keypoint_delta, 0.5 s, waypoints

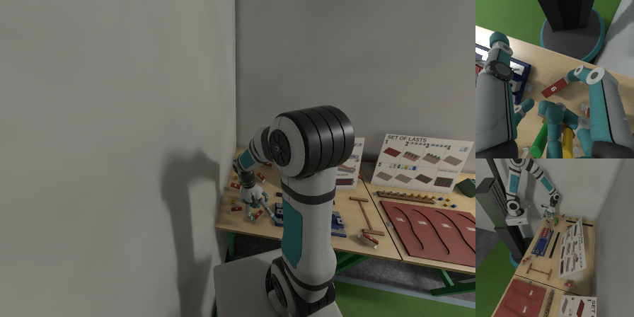R 90 697 379, 27 92 -28, -64 39 66, 80, tips 0 -107 138, 45 -15 147, -9 -13 117, 13 -18 90, -44 -15 147. Base. Camera 1574, 0 69 72, 100 0 0

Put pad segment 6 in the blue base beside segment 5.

R502500500502498497497501504t500500500i500500500m499498496r500501503l500500500 B500500500
